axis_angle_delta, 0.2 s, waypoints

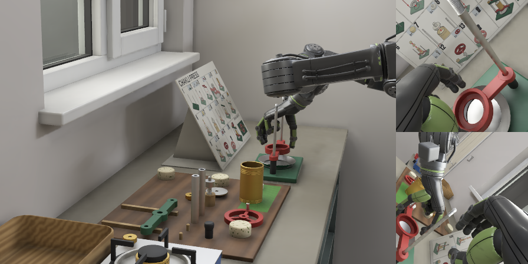R 549 -79 206, 11 58 -81, -15 81 57, 30, tips 15 25 124, 21 69 126, 4 69 125, -12 70 122, -28 72 109. L 489 53 91, 1 0 -100, -99 -15 -1, 72, tips 15 -2 124, 23 -90 126, 6 -90 125, -10 -43 56, -22 -42 51. Base. Camera -394 1657 588, 57 -78 -25, -80 -60 2

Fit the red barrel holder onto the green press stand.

right position: 0.0 0.0 0.0; gripper: 3.0; thumb: 0.0 0.0 0.0; middle: 0.0 0.0 0.0; ring: 0.0 0.0 0.0; little: 0.0 0.0 0.0
left position: 0.0 0.0 4.5; rotation: 0.71 0.59 0.40 0.1; gripper: 8.7; thumb: 0.0 0.7 0.0; index: 0.0 -0.7 0.0; middle: 0.0 -0.8 0.0; ring: 0.0 0.0 0.4; little: 0.1 0.3 0.3
base: 0.0 0.0 0.0
